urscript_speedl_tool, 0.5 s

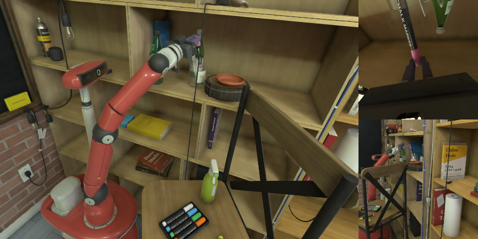R 81 131 888, 65 -34 68, -72 1 69, 17. Camera 1466, 3 52 86, 100 -6 0

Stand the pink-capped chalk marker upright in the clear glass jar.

speedl(in_tool([0.126, -0.009, 0.023, 0.00, 0.47, -0.03]), a=5)
rq_move(255)
